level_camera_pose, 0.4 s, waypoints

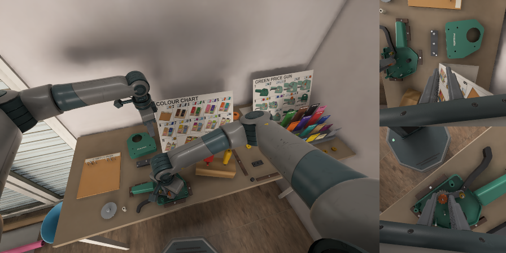R -87 733 238, 1 100 0, -87 0 50, 28. L -179 569 460, 0 100 0, -44 0 90, 18. Base. Camera 769, 0 76 65, 100 0 0
R478683309501600500413500550028 L455642365500600500456500590018 B500500500

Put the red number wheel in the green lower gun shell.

R479675309501600501414500551028
